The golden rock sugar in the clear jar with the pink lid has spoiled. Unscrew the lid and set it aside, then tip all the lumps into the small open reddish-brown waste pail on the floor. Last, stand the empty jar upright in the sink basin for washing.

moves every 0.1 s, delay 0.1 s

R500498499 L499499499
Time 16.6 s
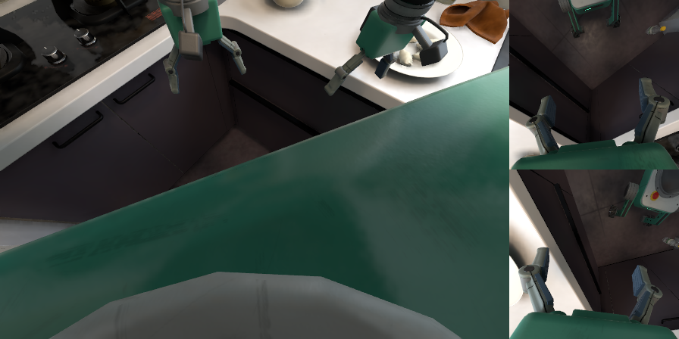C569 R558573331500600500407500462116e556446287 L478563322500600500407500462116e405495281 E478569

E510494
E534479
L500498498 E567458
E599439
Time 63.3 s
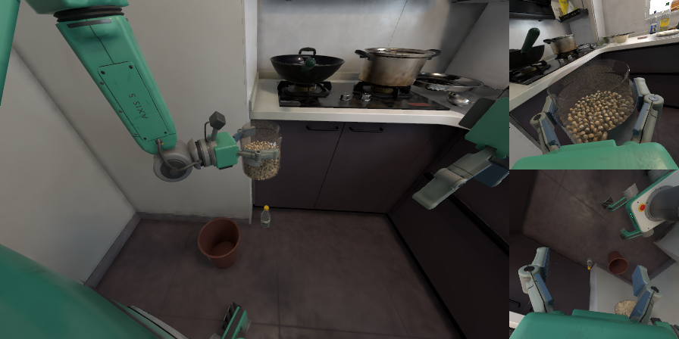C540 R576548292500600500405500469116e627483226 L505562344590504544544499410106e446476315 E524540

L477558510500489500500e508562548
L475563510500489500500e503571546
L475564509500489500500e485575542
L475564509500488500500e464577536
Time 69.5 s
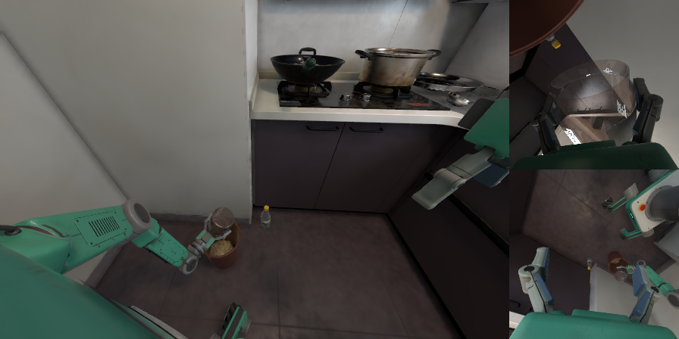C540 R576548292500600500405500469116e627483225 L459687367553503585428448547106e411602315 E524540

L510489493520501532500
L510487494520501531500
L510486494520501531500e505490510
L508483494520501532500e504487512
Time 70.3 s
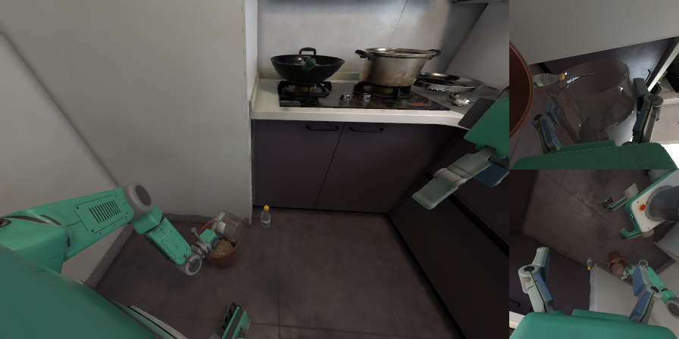C540 R576548292500600500405500469116e627482225 L466674362552503585510401497106e412591325 E524540

L506475497520501532500
L506475496520501531500
L506475496520501531500
L506468497521503530500
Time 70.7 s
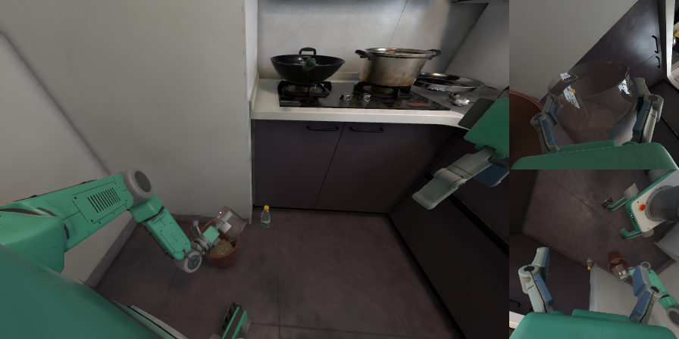C540 R576548292500600500405500469116e627483225 L469662360552503585559427467106e413582331 E524540

L506460497521506530500e504466517
L505449497521509529500e501454519
L504439497522512527500e497442518
L506434496521513524500e494436514
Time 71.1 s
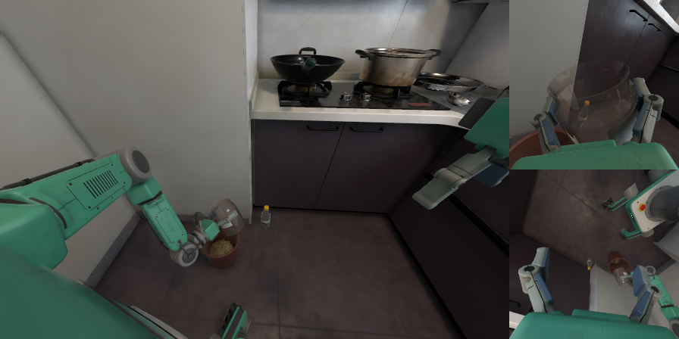C540 R576548292500600500405500469116e627482225 L471641359562502578576472441106e412562338 E524540

L510433494518514521500e497434509
Re500501502 L517434490512515513500e499433504
L523434486506516505500e500436499
L526435484502517501500e501437494
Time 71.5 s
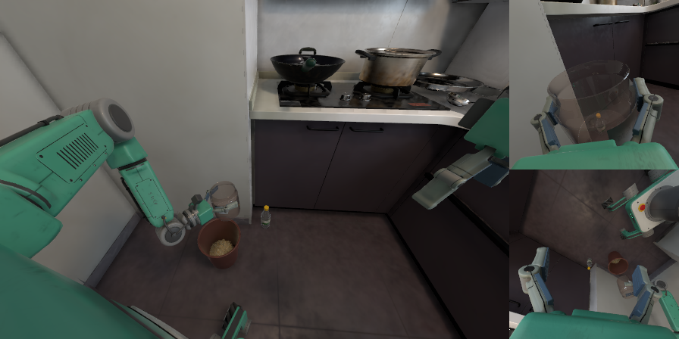C540 R576548292500600500405500469116e627483225 L476617356575503566566499425106e411533340 E524540

L527436484501517500500e501437489
L527436483500517499500e504436484
L527436483500517499500e506437479
L527436483500517500500e505438473
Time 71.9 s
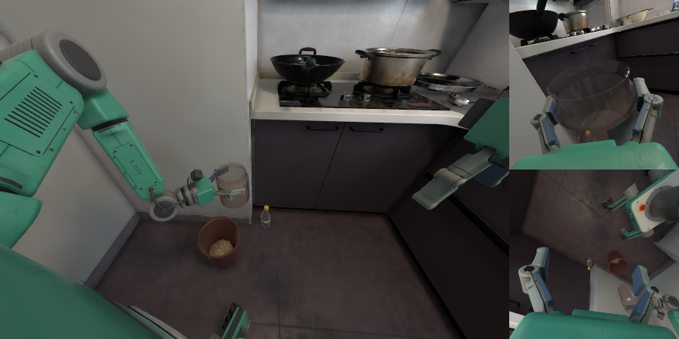C540 R576548292500600500405500469116e627483225 L489586348591503542542500409106e412504333 E524540

L526436483500516500500e504441468
L526435483500516499500e504445465
L526436483501516499500e504451463
L526436483501516500500e503457461
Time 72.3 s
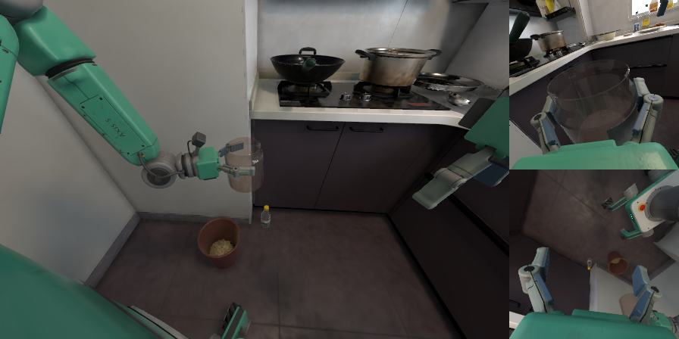C540 R576548292500600500405500469116e627483226 L499562342598503522522499402106e414480318 E524540

L525438483500516500500e503464462
L521447485500514500500e504473469
L516459489500510499500e504483478
L508476494500505499500e502493490
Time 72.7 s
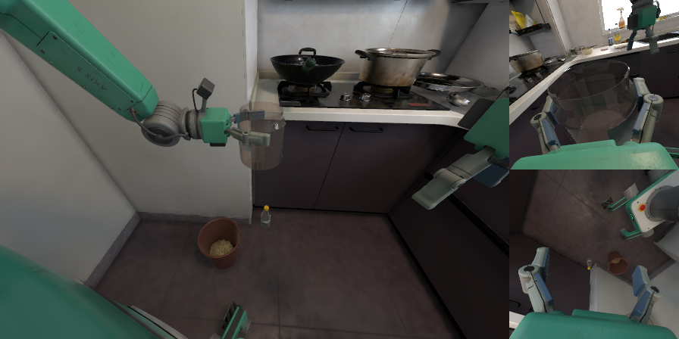C540 R576548292500600500405500469116e627483226 L509538335600504500500500400106e415467303 E524540

L502491498500502499500
hold
hold
hold
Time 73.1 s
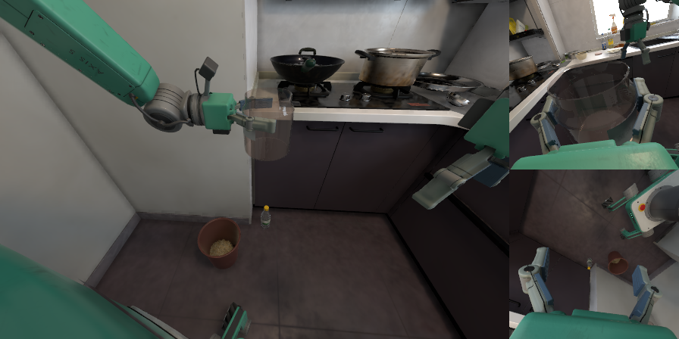C540 R576548292500600500405500469116e627483226 L510534335600503497497500400106e415466302 E524540

hold
B501499499
B502495494
B505488488
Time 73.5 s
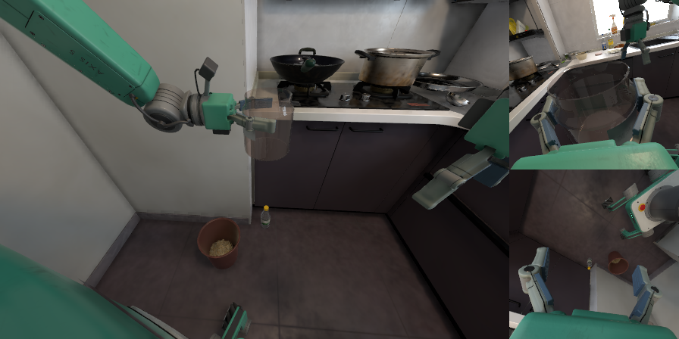C540 R576548292500600500405500469116e628483225 L510534335600502497497500400106e415466302 E524540

B508481481
L505498497 B511475474
B513470468
B515465463
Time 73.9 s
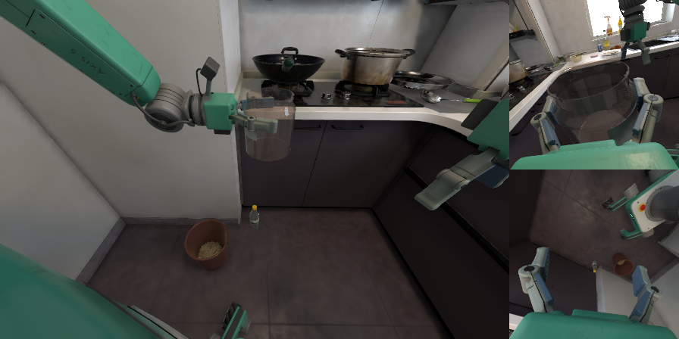C540 R577548292500600500405500469116e629483224 L511534334600503497497500400106e416466302 E524540

B517460457
B519455452
B521451447
B523447443
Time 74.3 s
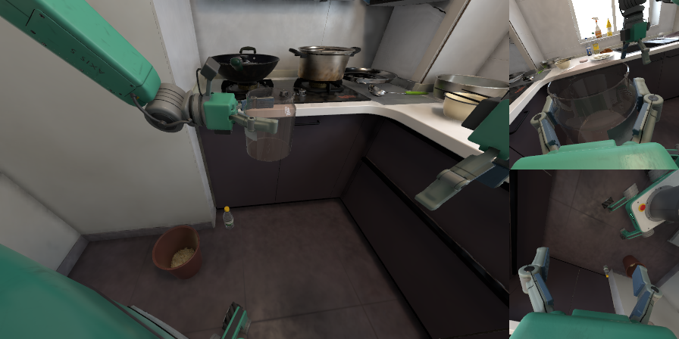C540 R577548292500600500405500469116e626483227 L511534334600503497497500400106e411466300 E524540

B524443439
B524440436
B525437433
B526435432
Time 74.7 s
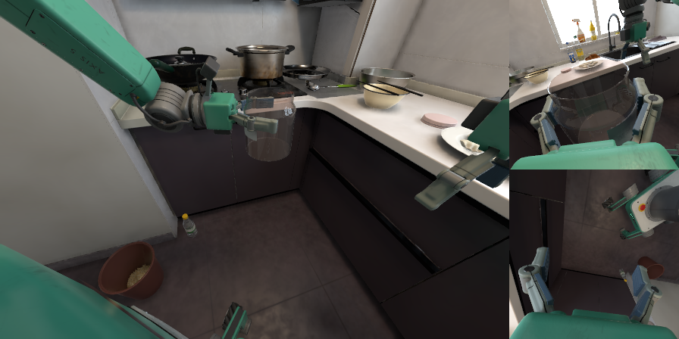C540 R576548292500600500405500469116e629483224 L511534334600503497497500400106e416466302 E524540

B526433430
B526433429
B527433429
B527434429
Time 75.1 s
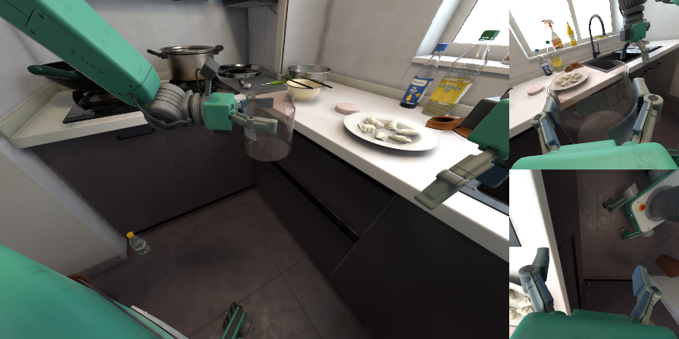C540 R576548292500600500405500469116e628483225 L510534334600503497497500400106e415466302 E524540

B526435431
B525436433
B524438435
B523441437
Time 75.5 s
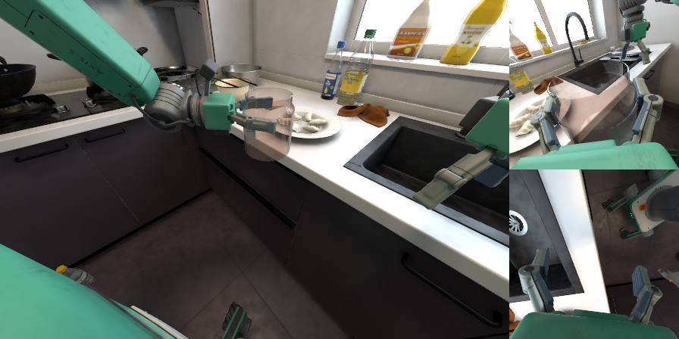C540 R576548292500600500405500469116e624483228 L510534334600503497497500400106e409466300 E524540

B523445440
B522449445
B520453450
B518457454
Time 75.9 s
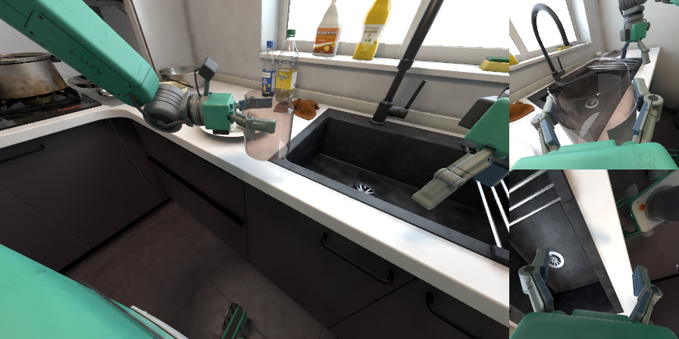C540 R575548292500600500405500469116e627483225 L510534335600503497497500400106e414466302 E524540

B516462459
B513468466
B511474472
B509480477
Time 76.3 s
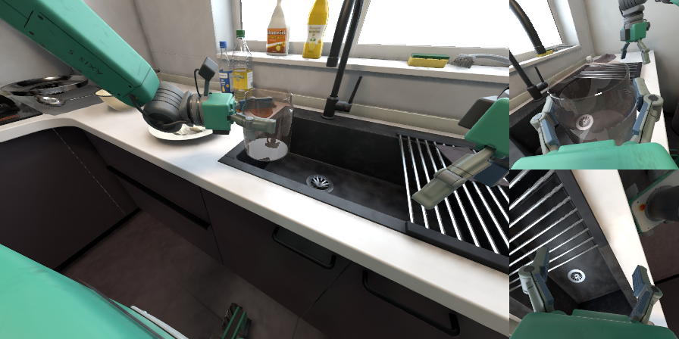C540 R575548292500600500405500469116e625483227 L509534335600503497497500400106e411466302 E524540

B507486484
B504491491
hold
R498498499
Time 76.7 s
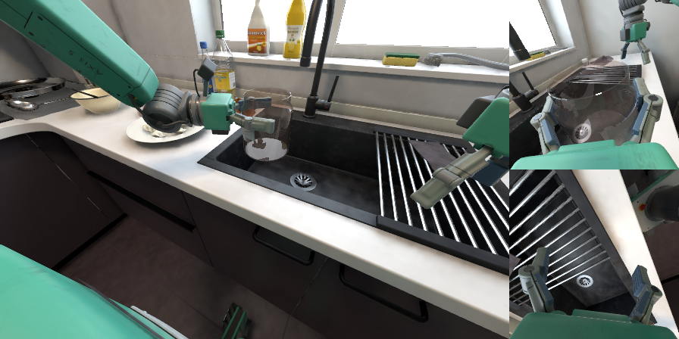C540 R575548292500600500405500469116e626482226 L509534335600503497497500400106e413467303 E524540

hold
hold
hold
hold
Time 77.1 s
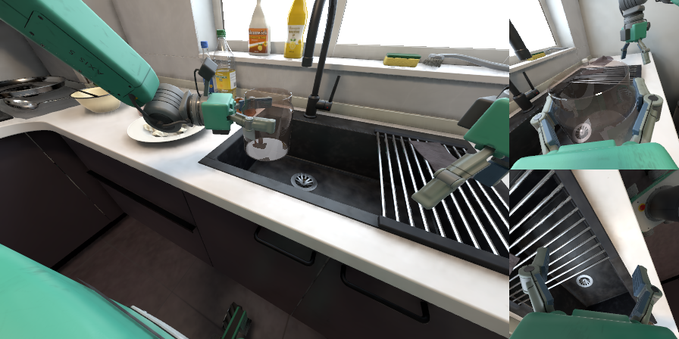C540 R576548292500600500405500469116e627483225 L510534335600503497497500400106e415466302 E524540

hold
hold
L513501500500503500500
L527503502500506500500
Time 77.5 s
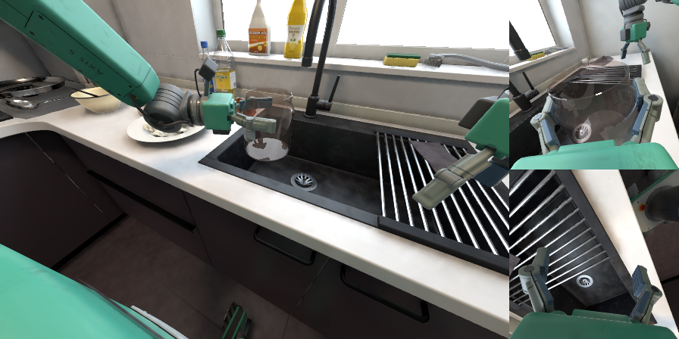C540 R576548292500600500405500469116e628483226 L512535335600503495495500400106e416467304 E524540

L541505504500508500500
L548506504500509500500e544513523
L550507504500510500500e548516521
L551507504500510500500e547519520
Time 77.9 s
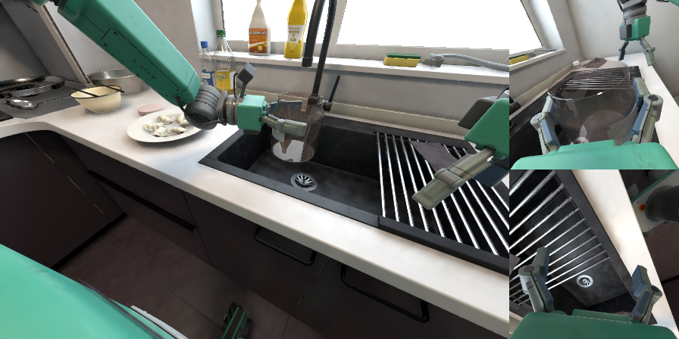C540 R576548292500600500405500469116e627482226 L534538337598503479479500402106e433472313 E524540

L551507505501510500500e546522518
L549507505501510500500e546524515
L546513504500509500500
L539521503500508500500
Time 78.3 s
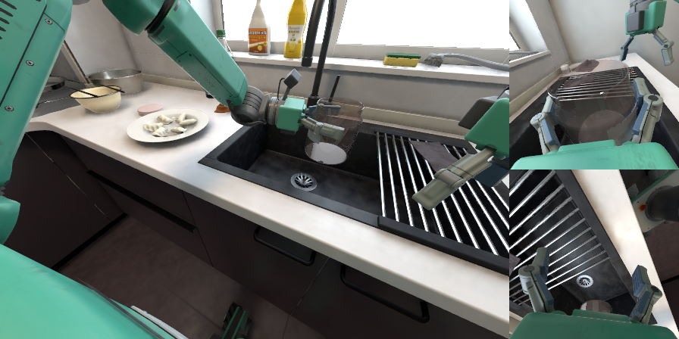C540 R576548292500600500405500469116e627482225 L553543339594503466466500406106e453483320 E524540

L523533503
L509542501500501500500
L501545500e515533515
L499546500e514534514
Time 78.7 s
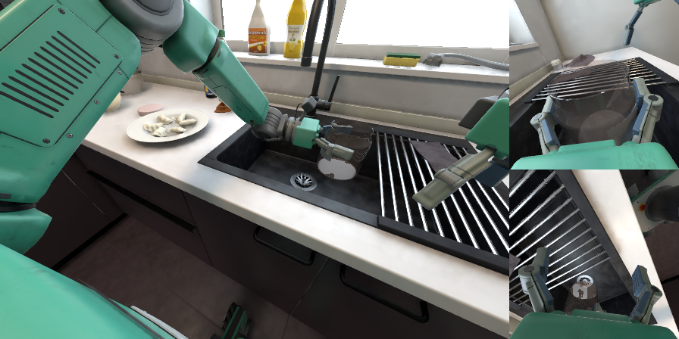C540 R575548292500600500405500469116e627482225 L560563340592503462462500408106e462496326 E524540

L499547500e513536514
L500547500e512538513
L500545500e511539511
L500542500e510537508
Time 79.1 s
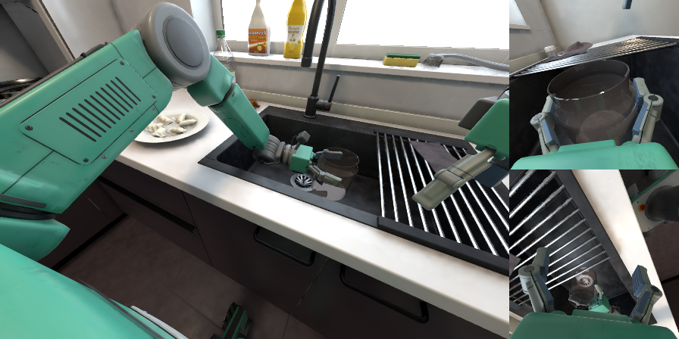C540 R575548292500600500405500469116e627483225 L560581340592503462462500408106e466512332 E524540

L499531500
L499519499
L499511499
L499508499
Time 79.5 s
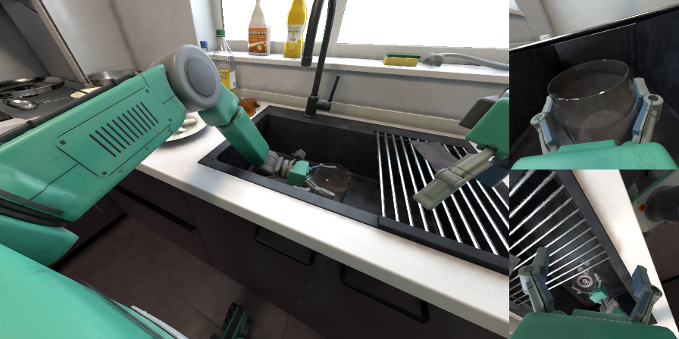C540 R575548292500600500405500469116e627482225 L561592340593503462462500407106e468521333 E524540

hold
L499500499
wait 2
L499499500499500500510
hold
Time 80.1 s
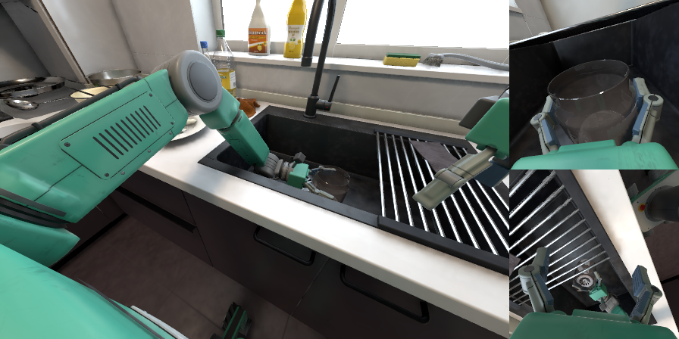C540 R576548292500600500405500469116e627483225 L561593340593504462462500407106e469522334 E524540

hold
hold
hold
hold
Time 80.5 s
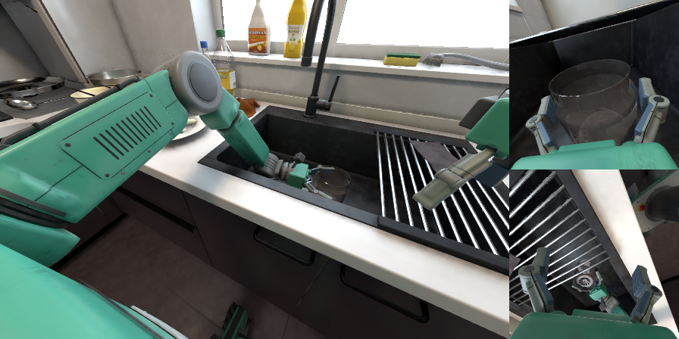C540 R575548292500600500405500469116e627482225 L561593340593503462462499407116e469522334 E524540

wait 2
L498497500
L496495500
L494487501
L493476502
L494465502e494474495
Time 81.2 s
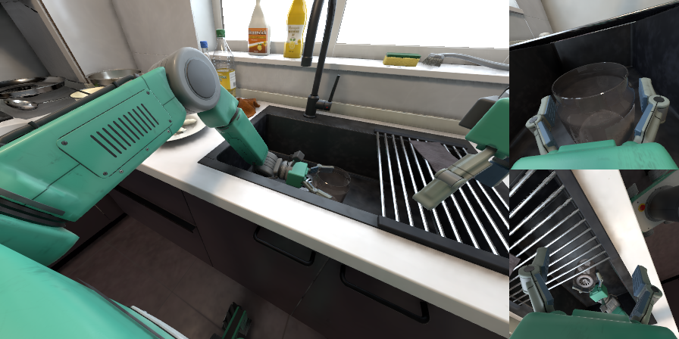C540 R575548292500600500405500469116e627482225 L559588341593503462462499407116e466517333 E524540

L495459501e494470493
L497455500e492468491
L498451500e491467489
L499448499e492468487
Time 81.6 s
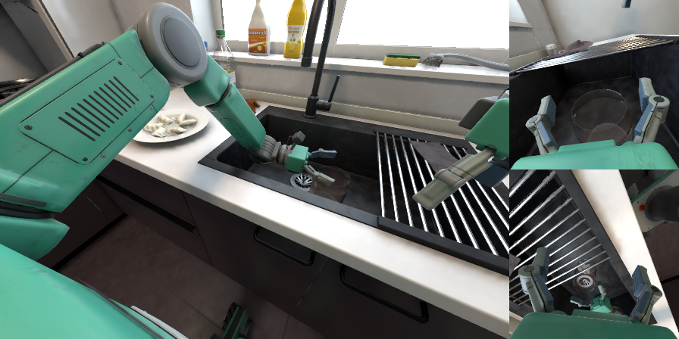C540 R575548292500600500405500469116e627483225 L558572342593504463463499407116e462502329 E524540

L500447499e491469486
L495451494501500501500e489466483
L487456485502498503500e484460478
L479464476502496506500e480456471
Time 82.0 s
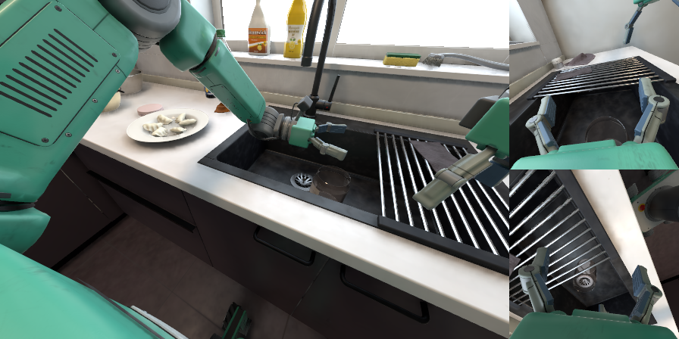C540 R575548292500600500405500469116e627482225 L556551340593506463463500407116e456485321 E524540

L474471469503495508500e477455465
L474478469503495508500e478461464
L478482474502496507500e483470468
L485489482501498505500
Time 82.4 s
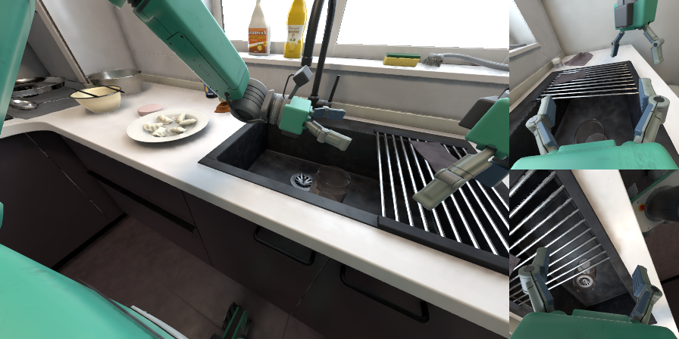C540 R576548292500600500405500469116e627483226 L546539328594517471471500404116e447467305 E524540

L493495492
hold
hold
L499498499501500500500
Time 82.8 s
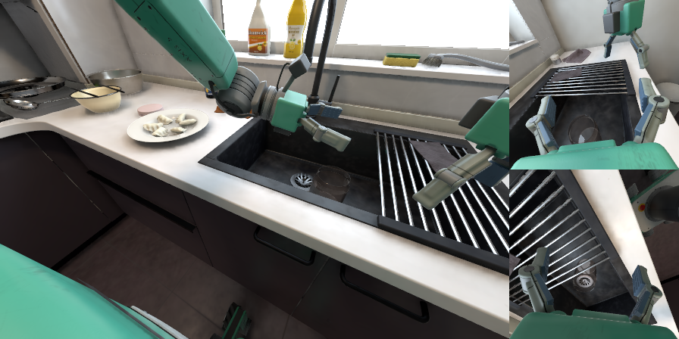C540 R576548292500600500405500469116e627483225 L543537325594520472472499404116e445466303 E524540

L499498499
L499499499500500500500
hold
hold
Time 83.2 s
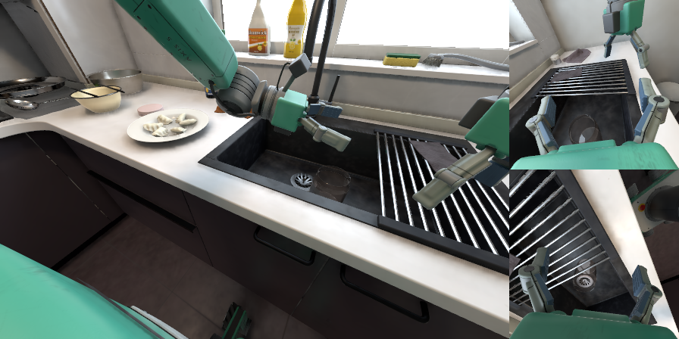C540 R576548292500600500405500469116e627483225 L543537325594521472472500404116e445465303 E524540

L499499500
hold
hold
hold
hold
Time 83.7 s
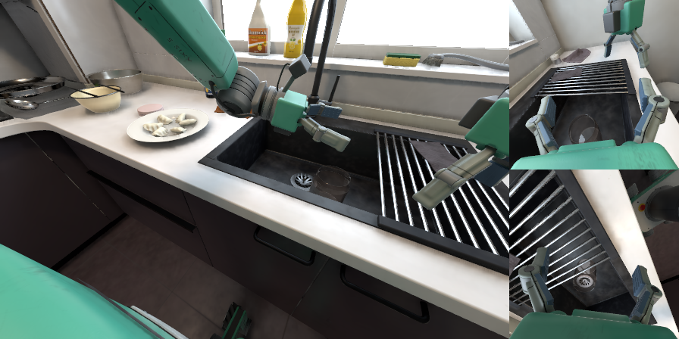C540 R576548292500600500405500469116e627483226 L543538325594521472472500404116e445466303 E524540

hold
hold
hold
hold
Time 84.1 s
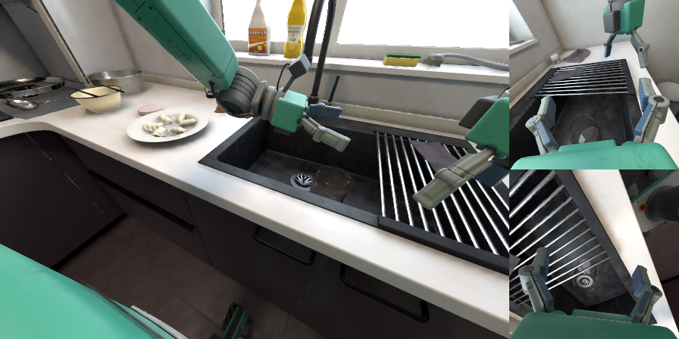C540 R576548292500600500405500469116e627483226 L543538325594521472472500404116e445466303 E524540

hold
hold
hold
hold
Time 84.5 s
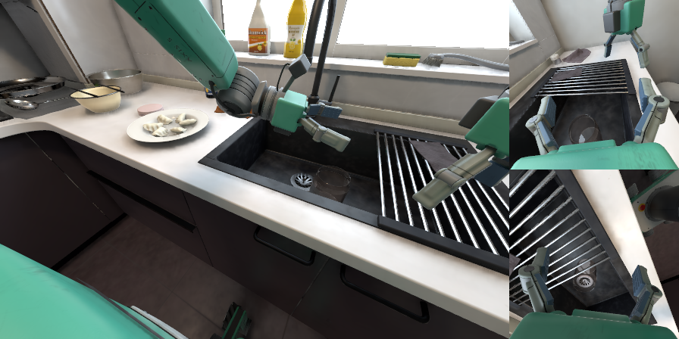C540 R576548292500600500405500469116e627483226 L543538325594521472472500404116e445466303 E524540

done
